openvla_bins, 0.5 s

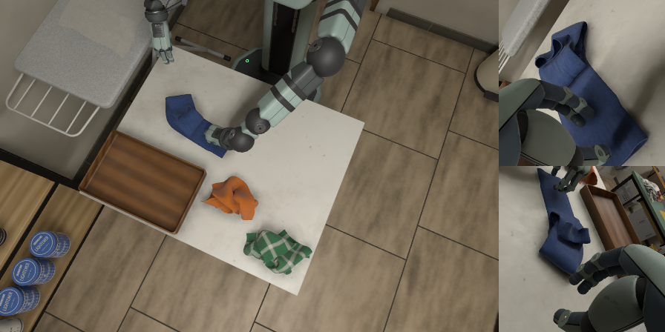R -253 -357 1089, 1 26 97, 4 97 -26, 28, tips 13 19 104, 20 59 105, 5 60 105, -8 33 55. L -94 -84 1104, 2 26 96, 85 50 -15, 30, tips 13 -18 104, 20 -61 105, 5 -61 105, -9 -34 56. Base. Camera 1065, -1 -27 -96

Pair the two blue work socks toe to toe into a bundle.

128 128 128 128 128 128 88 128 128 128 128 128 128 128 128 128 128 128 128 128 130 136 128 128 128 96 128 128 128 128 128 128 128 128 128 128 128 128 128 128 128
